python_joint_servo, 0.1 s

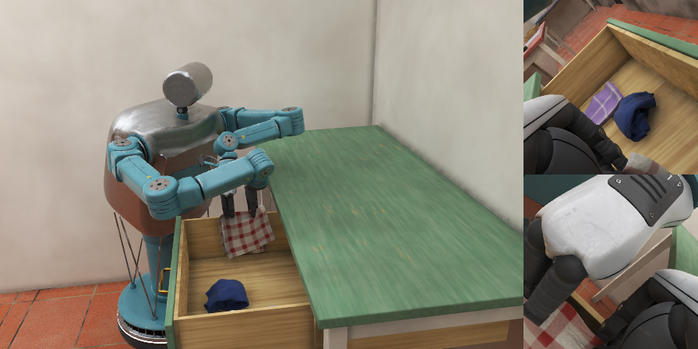R joints 104 25 -77 90 117 -87 -68, 498 -43 792, 1 -1 -100, -70 71 -1, 0, tips 16 36 125, 21 51 126, 4 51 126. L joints 118 8 -92 120 59 -72 72, 442 -99 793, 0 0 -100, -70 71 0, 0, tips 15 -36 125, 21 -51 125, 5 -50 126. Torso joints 82. Base. Camera 1334 -1085 1451, -56 74 -37, 81 59 -4
right.servo_j([1.813, 0.429, -1.337, 1.578, 2.039, -1.515, -1.187])
right.gripper.move(0.000)
right.move_thumb(0.016, 0.036, 0.125)
right.move_index(0.021, 0.051, 0.126)
right.move_middle(0.004, 0.051, 0.126)
left.servo_j([2.059, 0.143, -1.613, 2.087, 1.038, -1.259, 1.264])
left.gripper.move(0.000)
left.move_thumb(0.015, -0.036, 0.125)
left.move_index(0.021, -0.051, 0.125)
left.move_middle(0.005, -0.050, 0.126)
torso.move(0.082)
base.move(0.000, 0.000, 0.000)

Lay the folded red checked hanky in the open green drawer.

right.servo_j([1.752, 0.442, -1.383, 1.553, 1.994, -1.470, -1.262])
right.move_thumb(0.016, 0.046, 0.122)
right.move_index(0.020, 0.046, 0.124)
right.move_middle(0.005, 0.048, 0.124)
left.servo_j([1.985, 0.117, -1.696, 2.045, 0.926, -1.212, 1.285])
left.move_thumb(0.016, -0.047, 0.122)
left.move_index(0.021, -0.046, 0.123)
left.move_middle(0.005, -0.045, 0.124)
